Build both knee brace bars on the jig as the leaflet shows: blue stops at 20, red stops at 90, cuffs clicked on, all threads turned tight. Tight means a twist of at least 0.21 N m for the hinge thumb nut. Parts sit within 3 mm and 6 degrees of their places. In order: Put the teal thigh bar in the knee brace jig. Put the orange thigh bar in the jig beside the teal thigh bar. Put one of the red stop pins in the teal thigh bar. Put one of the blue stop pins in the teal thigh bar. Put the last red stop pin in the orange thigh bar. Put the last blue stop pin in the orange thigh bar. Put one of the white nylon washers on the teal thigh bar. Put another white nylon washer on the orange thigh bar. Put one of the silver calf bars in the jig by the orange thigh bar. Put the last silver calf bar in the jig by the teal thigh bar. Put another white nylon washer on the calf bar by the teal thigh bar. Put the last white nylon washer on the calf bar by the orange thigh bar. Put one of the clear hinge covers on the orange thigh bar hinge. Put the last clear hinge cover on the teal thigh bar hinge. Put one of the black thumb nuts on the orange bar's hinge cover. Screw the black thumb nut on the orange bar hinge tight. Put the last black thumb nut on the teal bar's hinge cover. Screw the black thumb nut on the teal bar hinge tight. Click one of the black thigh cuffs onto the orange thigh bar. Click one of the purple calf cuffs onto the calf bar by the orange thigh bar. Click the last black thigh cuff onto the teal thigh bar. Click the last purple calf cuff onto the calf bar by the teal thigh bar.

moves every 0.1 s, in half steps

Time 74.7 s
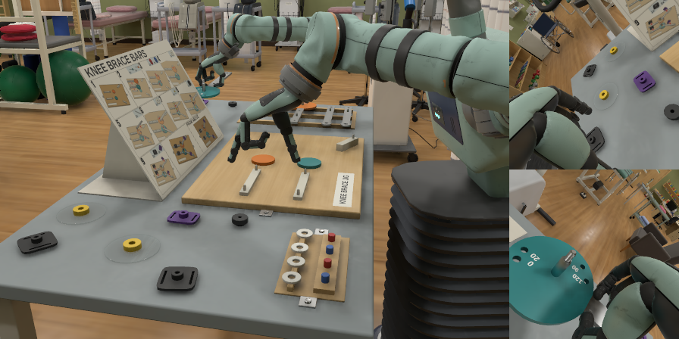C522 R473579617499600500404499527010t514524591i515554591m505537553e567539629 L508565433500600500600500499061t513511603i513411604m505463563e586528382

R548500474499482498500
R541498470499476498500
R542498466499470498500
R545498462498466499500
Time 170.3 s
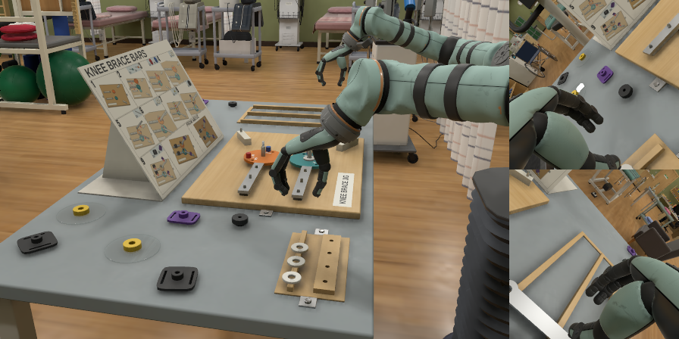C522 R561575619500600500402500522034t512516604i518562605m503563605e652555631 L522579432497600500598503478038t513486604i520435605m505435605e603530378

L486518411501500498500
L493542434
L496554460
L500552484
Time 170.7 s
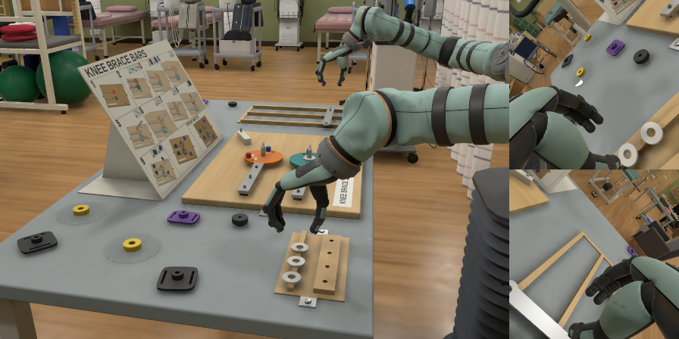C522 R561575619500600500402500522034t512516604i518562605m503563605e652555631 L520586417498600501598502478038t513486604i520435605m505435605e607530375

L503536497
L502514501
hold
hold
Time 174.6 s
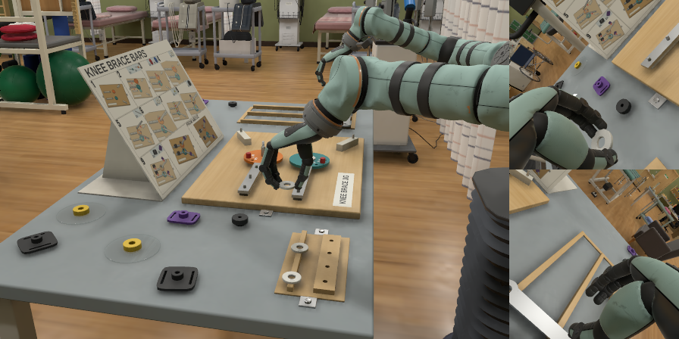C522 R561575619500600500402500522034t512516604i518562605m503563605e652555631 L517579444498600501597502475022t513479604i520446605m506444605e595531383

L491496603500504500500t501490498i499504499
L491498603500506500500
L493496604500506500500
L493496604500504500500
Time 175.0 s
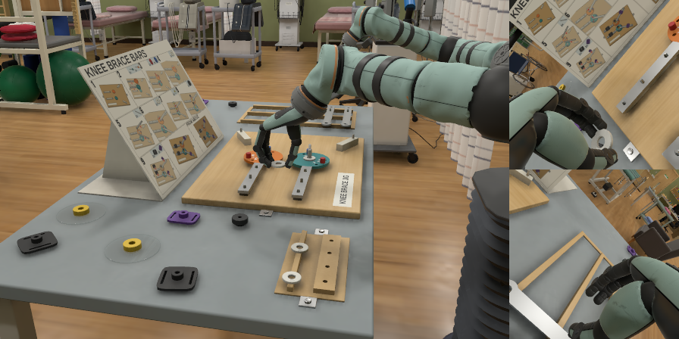C522 R561575619500600500403500522034t512516604i518562605m503563605e652555631 L515579467499600500596501471021t513479604i520446605m506444605e581534396

L492498601500504500500
L492496601502506501500e451504582
L493496604502506501500
L491496603499506502500
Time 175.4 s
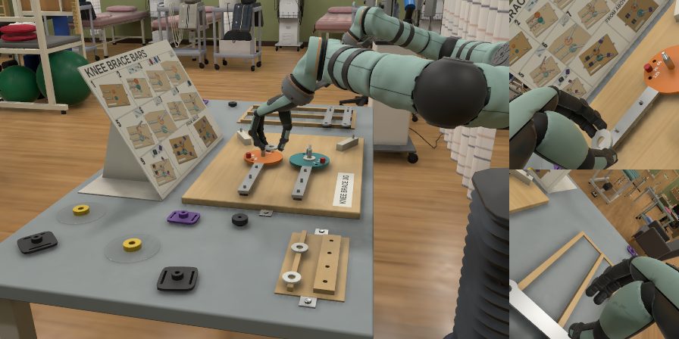C522 R561575620500600500403500522034t512516604i518562605m503563605e652555631 L512579491500600500594501467021t513479604i520446605m506444605e570535413

L492496601
L492496601502504501500
L492496599502506501500
L492498591
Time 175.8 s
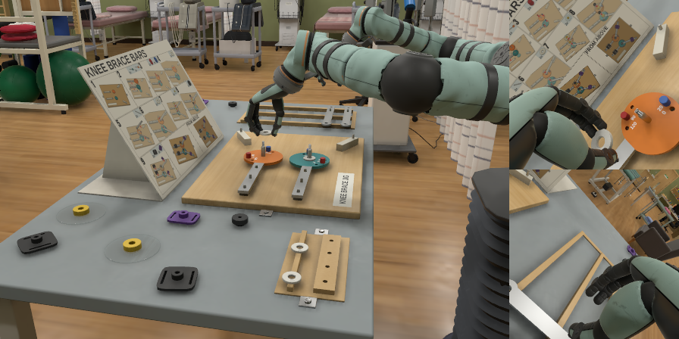C522 R561575620500600500403500522034t512516604i518562605m503563605e652555631 L510578514500600500593500464021t513479604i520446605m506444605e564536435

L494500577502504501500
L497510551
L498520524
L498514506
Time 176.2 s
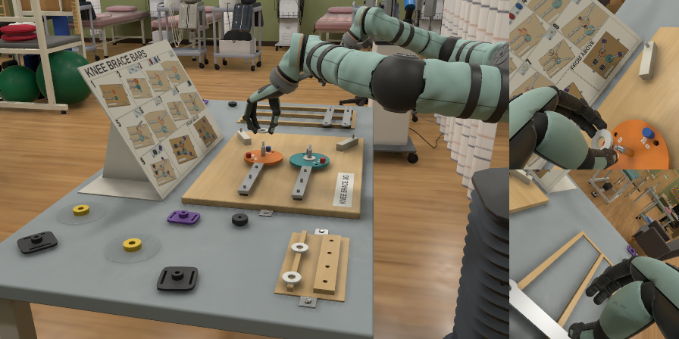C522 R561575620500600500402500522034t512516604i518562605m503563605e652555631 L509582524500600500593500463021t513479604i520446605m506444605e564539447

hold
hold
hold
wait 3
L503496495
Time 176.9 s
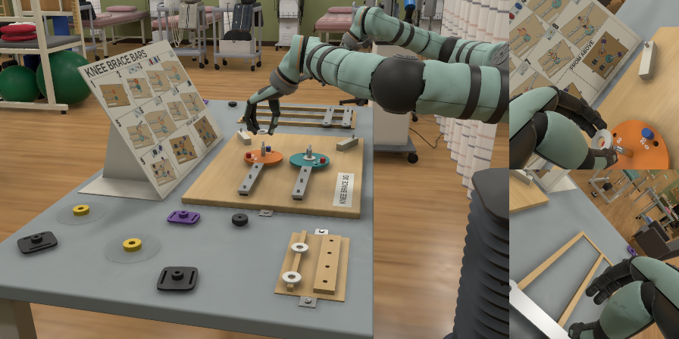C522 R561575620500600500402500522034t512516604i518562605m503563605e652555631 L508582524500600501593500463021t513479604i520446605m506444605e563539447

hold
hold
hold
L502514499498500499500
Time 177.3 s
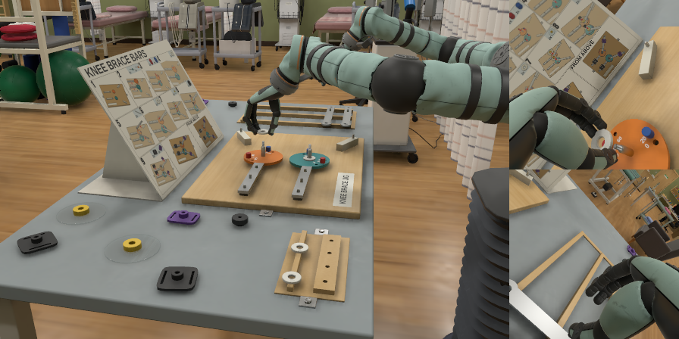C522 R561575620500600500402500522034t512516604i518562605m503563605e652555631 L509582524500600501593500463021t513479604i520446605m506444605e563539447

L502528501
L500526500
L501520498
L503520497e500510506
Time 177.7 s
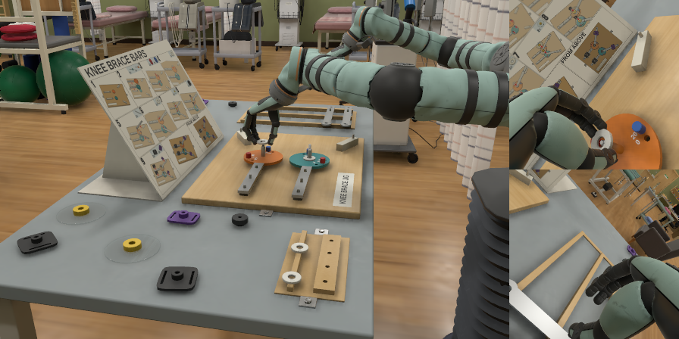C522 R561575620500600500402500522034t512516604i518562605m503563605e652555631 L508589524500600500593500463021t513479604i520446605m506444605e563542448

L503524497e500510506
L503526497
L502526499
L501514498
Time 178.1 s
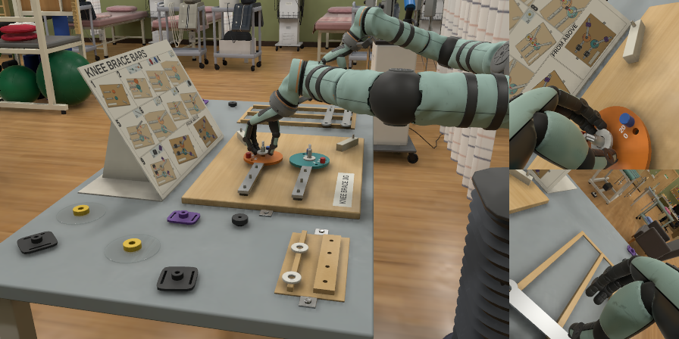C522 R561575620500600500402500522034t512516604i518562605m503563605e652555631 L508595524500600500593500463021t513479604i520446605m506444605e563545448

hold
L503496497
hold
Lt500493499i500503500m499504499
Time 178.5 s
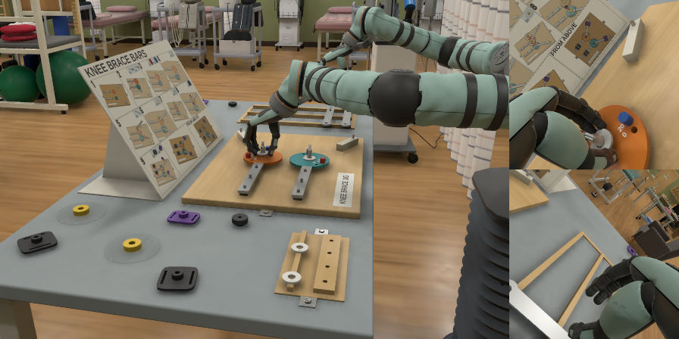C522 R561575620500600500402500522034t512516604i518562605m503563605e652555631 L508595524500600500593500463021t513479604i520446605m506444605e563545448

Lt500498500i500501500m500501500
Lt500501500i500499500m500499500
Lt500501500
Lt500502500i500498500m500498500
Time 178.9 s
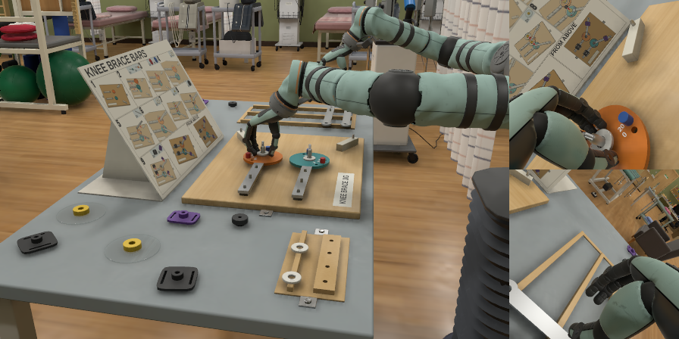C522 R561575620500600500402500522034t512516604i518562605m503563605e652555631 L508595524500600500593500463025t513481605i520444605m506443606e563545448

Lt500502500i500497500m500497500
Lt500505500i500494500m500494500
Lt500503500
Li500496500
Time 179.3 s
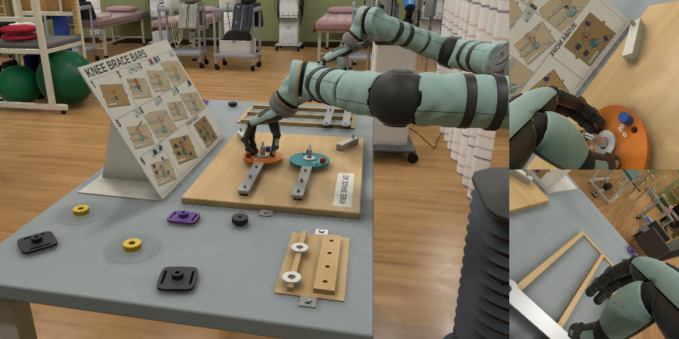C522 R561575620500600500402500522034t512516604i518562605m503563605e652555631 L508595524500600500593500463033t513484605i520439605m506438606e563545448

hold
R502500499 L503492497
R501516498 L503472497
R499536498 L503448497
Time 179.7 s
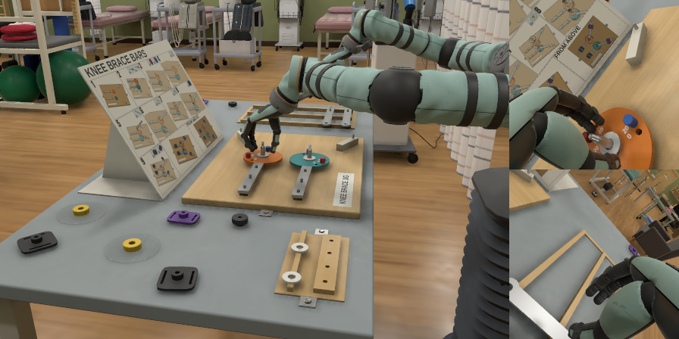C522 R561578620500600500402500522034t512516604i518562605m503563605e653556631 L509591524500600500593500463034t513484605i520438605m506437606e563544448

R497552497 L503432488
R497562497502498501500 L505430474t500501500i500498500m500499500
R497554497 L510450449500498500500t500502500m500498500
R497536497 L512472423500496500500
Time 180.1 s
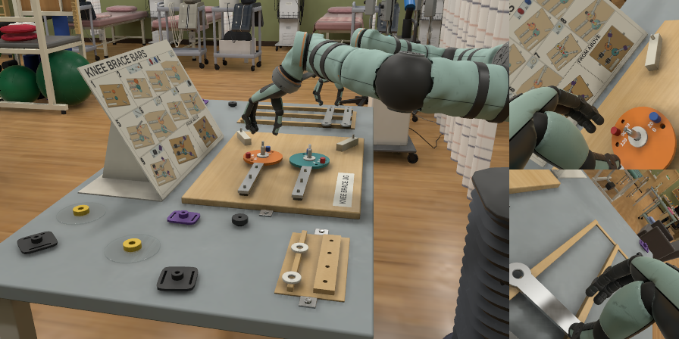C522 R560591620500600500402500521034t512516604i518562605m503563605e653563630 L510579516500600500593500463037t513485605i521436605m506436606e564537441

R499516498 L516484403500496500500t500501500
L516492395501496498500
L516494393499494498500e521492413
L516494393498494499500e530488413
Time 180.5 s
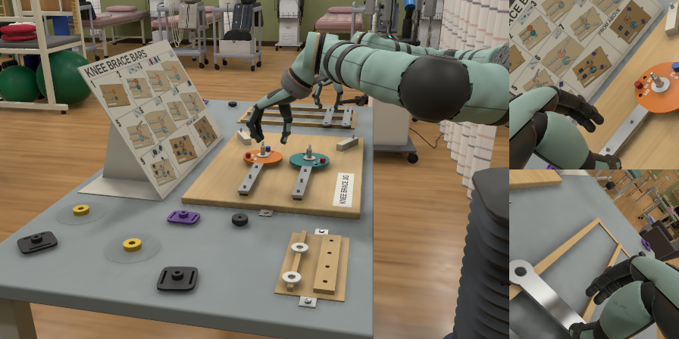C522 R559593620500600500402500521034t512516604i518562605m503563605e653565630 L513577494499600500594501467038t513486605i521436605m506435606e567535420

L516494393499494498500
L516494393499494498500
L516494393501496498500
L516496393501496498500
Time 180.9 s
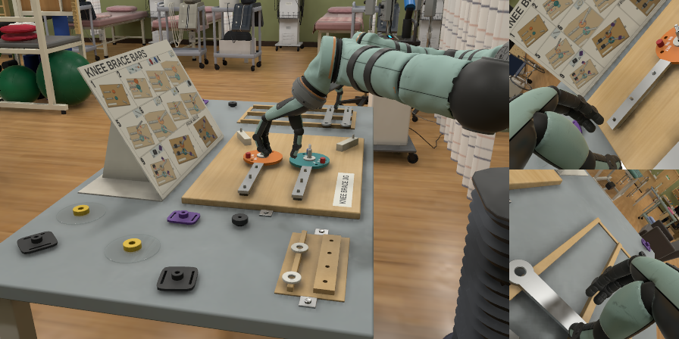C522 R559593620500600500402500521034t512516604i518562605m503563605e653565630 L516577473499600500595501470038t513486605i521436605m506435606e577533401

L516494393499494498500
L516494395499494498500
R502498499 L516494395500494500500
L516494395500494500500
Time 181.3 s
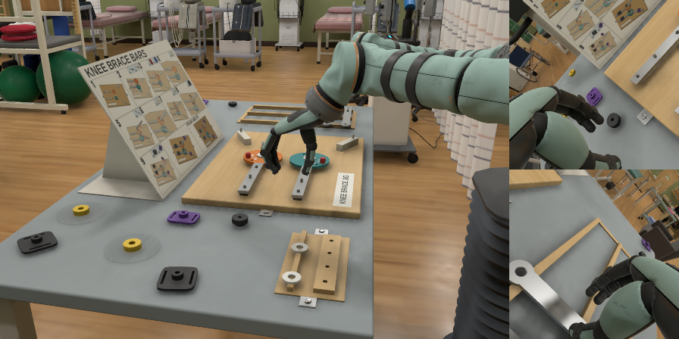C522 R559593619500600500402500521034t512516604i518562605m503563605e653565630 L520576447499600500597501475038t513486605i521436605m506435606e591531386

L517494397
L515494405499496498500
L512494425498496499500
L510494449
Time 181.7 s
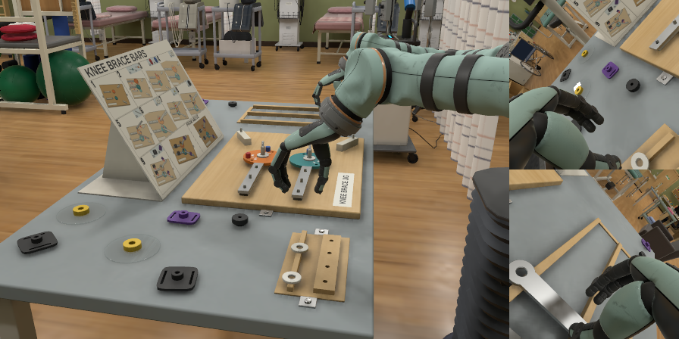C522 R559593619500600500402500521034t512516604i518562605m503563605e653565630 L523575428500600500597500477038t513486605i521436605m506435606e604529378

L505494472500498500500
hold
hold
hold
L502498501
